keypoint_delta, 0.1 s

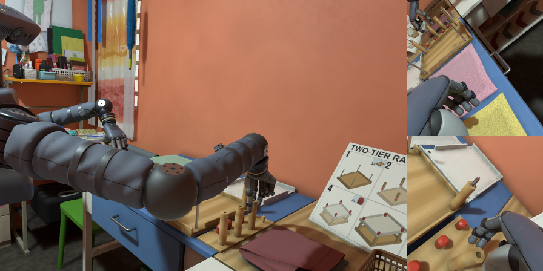R 172 346 819, 0 100 0, 46 0 89, 41, tips 15 19 124, 24 74 126, 6 74 125, -10 40 66, -21 39 60. L -363 329 1193, 0 100 0, -70 0 72, 50, tips 15 -15 124, 21 -79 125, 4 -79 125, -12 -80 122, -28 -82 109. Base. Camera 432, 1 18 98, 100 -7 0

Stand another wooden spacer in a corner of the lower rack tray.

R500500500504500507497500493t500504500i500494500m500495500r500500500l500500500 L500500500497500503503500497t500500500i500500500m500500500r500500500l500500500 B500500500
